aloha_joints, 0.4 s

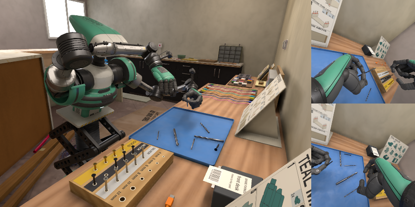R joints 142 23 -100 106 83 -92 106, 525 -11 190, 9 6 -99, 90 -43 6, 12, tips 17 28 106, 18 66 108, 6 43 74, -10 40 66, -21 39 60. L joints 51 45 -22 101 105 -55 41, 573 98 142, -24 -95 -22, -97 22 10, 0, tips 18 -37 106, 20 -51 108, 6 -45 64, -10 -41 58, -22 -41 53. Torso joints 135. Base. Camera 862 -737 426, -46 83 -32, 87 49 4
[0.883, 0.780, -0.376, 1.771, 1.837, -0.962, 0.724, 0.00, 0.018, -0.037, 0.106, 0.020, -0.051, 0.108, 0.006, -0.045, 0.064, -0.010, -0.041, 0.058, -0.022, -0.041, 0.053, 2.480, 0.403, -1.741, 1.842, 1.451, -1.610, 1.851, 0.12, 0.017, 0.028, 0.106, 0.018, 0.066, 0.108, 0.006, 0.043, 0.074, -0.010, 0.040, 0.066, -0.021, 0.039, 0.060, 0.135, 0.000, 0.000, 0.000]

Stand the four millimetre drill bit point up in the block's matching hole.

[0.682, 0.828, -0.229, 1.908, 1.950, -0.830, 0.662, 0.00, 0.018, -0.040, 0.105, 0.020, -0.048, 0.106, 0.006, -0.044, 0.064, -0.010, -0.042, 0.057, -0.021, -0.040, 0.053, 2.475, 0.193, -1.692, 1.644, 1.480, -1.614, 1.847, 0.12, 0.017, 0.027, 0.106, 0.017, 0.066, 0.108, 0.006, 0.043, 0.074, -0.010, 0.041, 0.066, -0.021, 0.040, 0.059, 0.135, 0.000, 0.000, 0.000]
